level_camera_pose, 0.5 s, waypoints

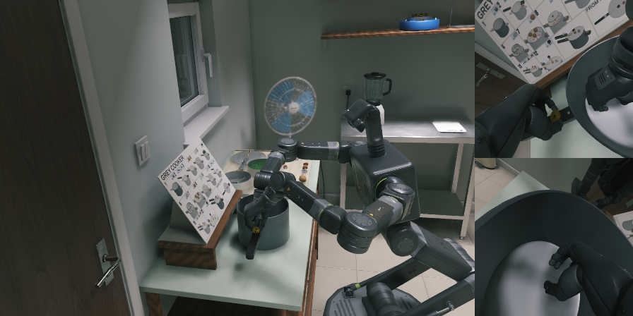R 35 890 1324, 7 99 12, -48 14 -86, 32, tips 15 23 124, 24 70 125, 7 70 125, -10 41 66, -21 39 60. L 13 775 1203, 0 100 0, 99 0 -11, 8, tips 16 -30 124, 17 -62 125, 6 -43 70, -10 -40 61, -21 -39 56. Base. Camera 911, -3 38 92, 100 7 0
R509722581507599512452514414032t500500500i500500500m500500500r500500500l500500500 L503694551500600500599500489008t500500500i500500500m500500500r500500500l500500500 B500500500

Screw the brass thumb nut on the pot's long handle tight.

R510728583509598517452519414038i502510502 L503694550500600500541500409000t499490498i500509497m500500494r500499496l500500497
